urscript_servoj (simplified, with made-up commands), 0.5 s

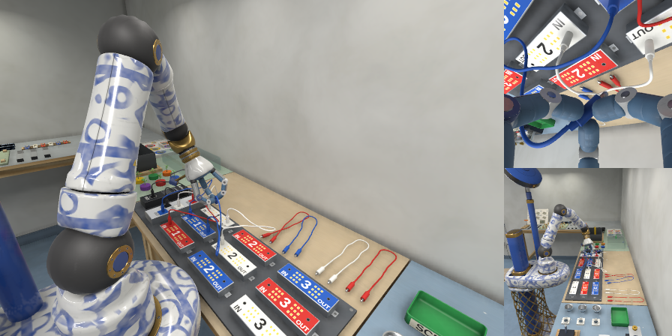R joints -30 22 19 113 -40 65 55, 404 186 156, 24 -46 -86, 94 32 9, 10, tips 0 -13 132, 12 6 130, -11 7 132. Torso joints 570. Base. Camera 42 -385 538, 62 69 -37, 75 -66 1
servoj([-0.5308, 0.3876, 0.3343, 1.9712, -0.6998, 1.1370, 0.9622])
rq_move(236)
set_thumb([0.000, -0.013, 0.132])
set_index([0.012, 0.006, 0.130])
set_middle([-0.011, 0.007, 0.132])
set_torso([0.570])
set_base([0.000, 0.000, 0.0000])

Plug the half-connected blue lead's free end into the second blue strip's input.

servoj([-0.6215, 0.4605, 0.3881, 2.2002, -0.7074, 1.2598, 0.8503])
rq_move(255)
set_thumb([0.000, -0.009, 0.129])
set_index([0.013, 0.006, 0.131])
set_middle([-0.006, 0.001, 0.127])
set_base([0.000, 0.000, 0.0001])
